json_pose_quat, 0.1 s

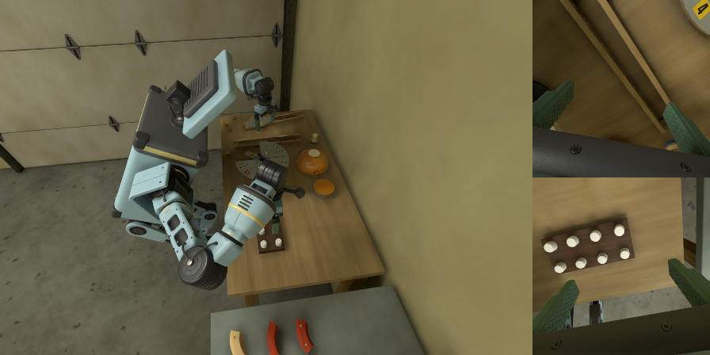R 420 -362 1025, 1 0 -100, 0 -100 0, 110. L 486 260 949, 2 -2 -100, 75 67 0, 110. Base. Camera 331 -851 1769, 9 66 -74, 99 -14 0
{"right": {"position": [0.420, -0.362, 1.025], "rotation": [0.002, -1.000, 0.000, -0.004], "gripper": 0.110}, "left": {"position": [0.486, 0.260, 0.949], "rotation": [0.014, 0.409, 0.912, -0.007], "gripper": 0.110}, "base": [0.000, 0.000, 0.000]}

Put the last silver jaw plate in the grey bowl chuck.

{"left": {"position": [0.486, 0.311, 0.936], "rotation": [0.013, 0.344, 0.939, -0.002]}}
